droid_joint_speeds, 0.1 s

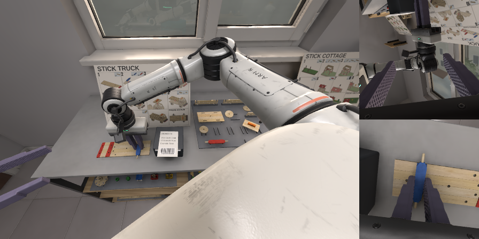R joints 93 15 -108 90 -87 73 -76, 454 -33 20, 0 0 -100, 50 87 0, 17. L joints 40 67 -56 87 -13 74 -104, 431 196 183, 0 -100 0, 100 0 0, 89. Torso joints 267. Base. Head -33 49. Camera 135 -43 499, 55 -36 -75, -55 -84 0

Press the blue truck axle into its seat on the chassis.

[0.00, 0.00, 0.00, 0.00, 0.00, 0.00, 0.00, 0.77, 0.00, 0.00, 0.00, 0.00, 0.00, 0.00, 0.00, 0.31, 0.000, 0.000, 0.000, 0.00, 0.00, 0.00]
